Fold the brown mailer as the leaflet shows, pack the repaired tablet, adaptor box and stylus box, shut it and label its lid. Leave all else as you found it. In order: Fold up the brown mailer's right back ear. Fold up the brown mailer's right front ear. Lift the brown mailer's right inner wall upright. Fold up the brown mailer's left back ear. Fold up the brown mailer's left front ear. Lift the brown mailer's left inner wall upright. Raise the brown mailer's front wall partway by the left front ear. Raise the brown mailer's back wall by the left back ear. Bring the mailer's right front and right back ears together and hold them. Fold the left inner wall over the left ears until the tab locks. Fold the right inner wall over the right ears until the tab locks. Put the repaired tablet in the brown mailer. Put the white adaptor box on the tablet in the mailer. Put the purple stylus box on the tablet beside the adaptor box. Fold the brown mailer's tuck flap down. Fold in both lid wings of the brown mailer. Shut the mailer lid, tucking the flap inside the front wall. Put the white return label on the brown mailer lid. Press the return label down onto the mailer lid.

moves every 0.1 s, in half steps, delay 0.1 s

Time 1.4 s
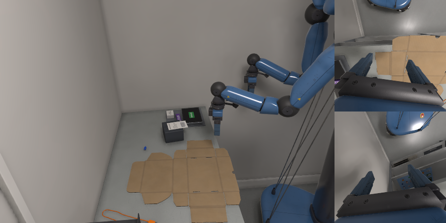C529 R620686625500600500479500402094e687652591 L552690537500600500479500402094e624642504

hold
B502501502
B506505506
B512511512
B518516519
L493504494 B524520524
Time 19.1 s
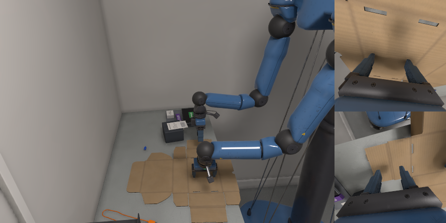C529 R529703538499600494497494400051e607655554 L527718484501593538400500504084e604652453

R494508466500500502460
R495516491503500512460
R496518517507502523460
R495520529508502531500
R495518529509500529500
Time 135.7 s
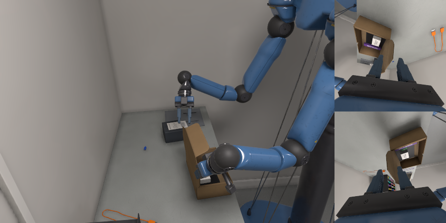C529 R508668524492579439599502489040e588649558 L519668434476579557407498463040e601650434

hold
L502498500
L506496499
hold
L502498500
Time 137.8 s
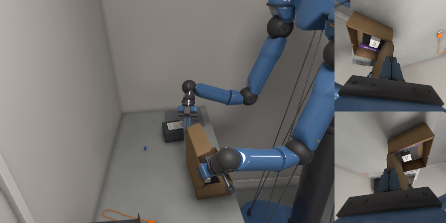C529 R510678517483578440598504478006e598653556 L520678442468578554411495454006e610654440

R523500489496556502500 L520502518502444504500
R520500486496556502500 L516502518503444506500
R518502484494554505500 L514502518505446506500
R518502484495554507500 L514502520505446506500
R518504482495556507500 L512504521505444506500
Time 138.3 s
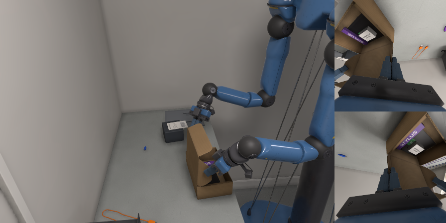C529 R517678515450575457569505428006e623657556 L526678446440575529452495413006e637657450

R516504480493556505500 L510504521505444507500
R514504480493554507500 L510504521505446509500
R512504481493554507500 L508506521507446509500
R510506479491554507500 L506506521507446509500
R510506481489550511500 L506508519507450511500
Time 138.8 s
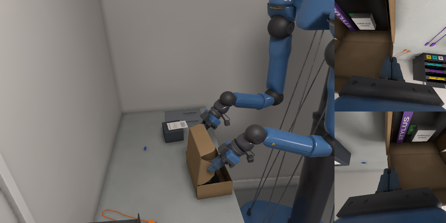C529 R521679510430569485523502403006e629657559 L529679452428569497502498400006e649656447

R515512488490532521500 L512514513505468522500
R520518498493510529500 L519520508499490530500
R525524503496500533500 L525524503496498535500
R523526503496500535500 L523526503496500535500
R518526502496500535500 L519526504496500533500
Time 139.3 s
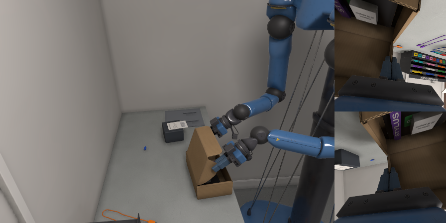C529 R526683508415552495505498400006e635656565 L533682454416551483522503402006e659653442

R516526500495498531500 L515526504496500533500
R512524501495498525500 L510524503497502527500
R508520499496500521500 L508520503498502520500
R506518499498500518500 L506520501498500516500
R504518502498500518500 L504518502498500516500
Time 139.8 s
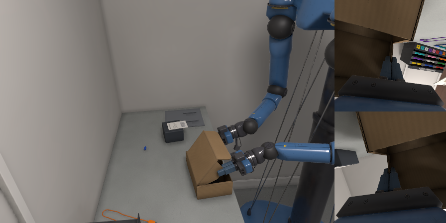C529 R530688509404526493506495400006e638655571 L537688455405525482520505402006e664651437

R506522501498500520500 L504522502497500523500
R506524501497500525500 L504524502497500527500
R504518500496500521500 L504518504498502520500
R502510498497498510500 L500510504499502510500
R500504498
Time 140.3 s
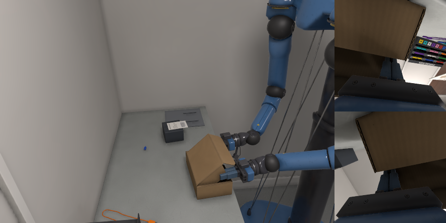C529 R532694509400505492507493400006e636656570 L539693455402505482518507402006e660652437

R500502498500500500500
L498500500500500500500
R498500500
hold
hold
R500500500500500500518
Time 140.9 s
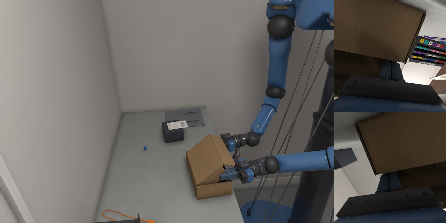C529 R532694509400504492508494401006e636656570 L539694456402504482518507402006e660652437

hold
hold
hold
hold
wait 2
R506500501
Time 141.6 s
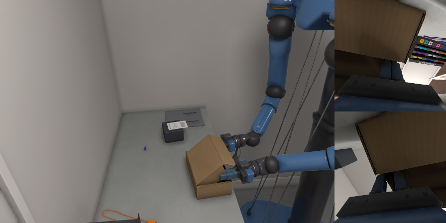C529 R533694509400504492508493401024e636656570 L539694455402504482518507402006e660652437

R516500502500498500500
R530498503500494500500
R541498503500492500500
R549498508500490500500
R550496512500488500500
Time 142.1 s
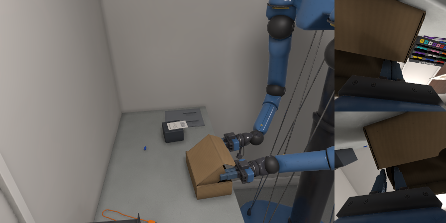C529 R540694510401504487512493401024e639654577 L539694455402504482518507402006e660652437

R538492532500488500500
R520488554498492500540
R511480557485506496540
R505470546469520490540
R502464534458526485540
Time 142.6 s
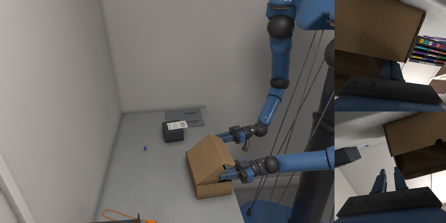C529 R548691520402505483517489402024e647649586 L539694455402504482518507402006e660652437

R501462526456528483538
R500460514456526481500
R498458504456524481500
R498458496456524481500
R499460488455522479500
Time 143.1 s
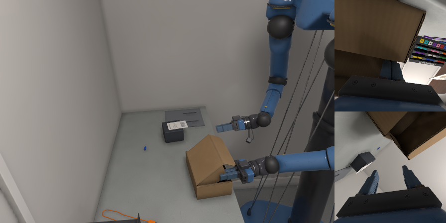C529 R548680526402519502488449415074e645648591 L539694455402504482518507402006e660652437

R499464478457518477500
R499468474457518475500
R498474468457518473500
R498478464456516471500
R499480460458514469500
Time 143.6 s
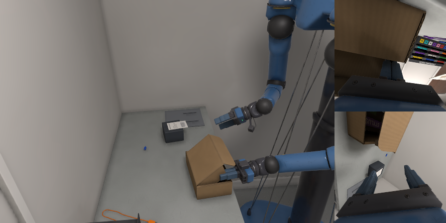C529 R548670520410544507459425447076e641651584 L539694455402504482518507402006e660652437

R499482458460512468500
R499486456462510466500
R499488454461508462500
R496494450465504458500
R492500447469502457500
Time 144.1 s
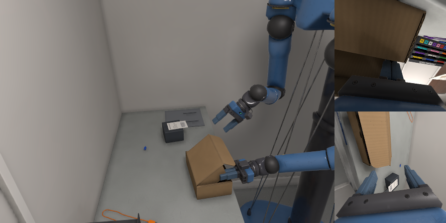C529 R548666508429571494431430483076e635656569 L539694455402504482518507402006e660652437

R488510447473500455500
R486520451478496450500
R483526456482492448500
R484528462486490449500
R484526468490488451500
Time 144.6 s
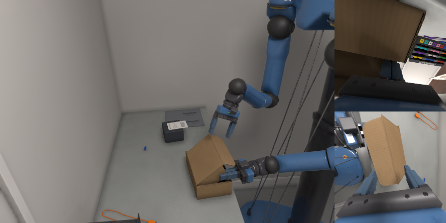C529 R545670494467591474406465495076e618657551 L539694455402504482518507402006e660652437

R487522471491486455500
R492514481494490468500
R497506492498496484500
R500502498
hold
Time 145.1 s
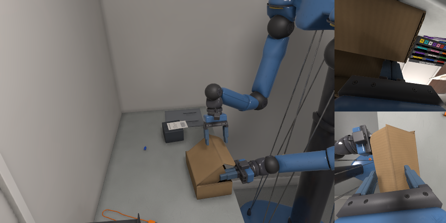C529 R542675487503594467401498487076e602653543 L539694455402504482518507402006e660652437

R500500500500500500500
hold
hold
R498514500
R500530502500500500492
R500532502
